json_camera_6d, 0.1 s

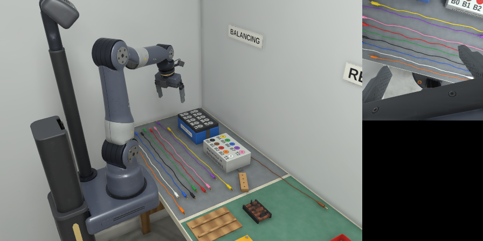R -44 -107 1481, 13 78 61, 86 22 -46, 110. Base. Camera 966, -4 -87 -49
{"arm": {"position": [-0.044, -0.107, 1.481], "rotation": [0.499, -0.583, 0.642, 0.858, 0.225, -0.463], "gripper": 0.110}, "base": [0.000, 0.000, 0.000]}

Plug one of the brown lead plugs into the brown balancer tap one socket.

{"arm": {"position": [-0.004, -0.077, 1.470], "rotation": [0.439, -0.548, 0.712, 0.894, 0.187, -0.407], "gripper": 0.110}, "base": [0.000, 0.000, 0.000]}
